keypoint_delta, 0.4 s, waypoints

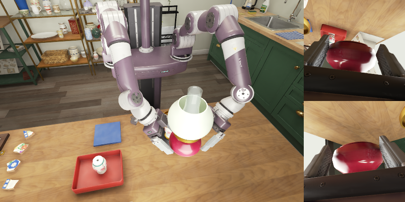R 71 518 360, 63 76 -17, 25 0 97, 94. L 170 517 368, -60 76 -26, 39 -1 -92, 94. Base. Camera 1525, 0 67 74, 100 0 0

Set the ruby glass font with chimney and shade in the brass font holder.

R492493568505498501503497502 L480495567490499506497496499 B500500500
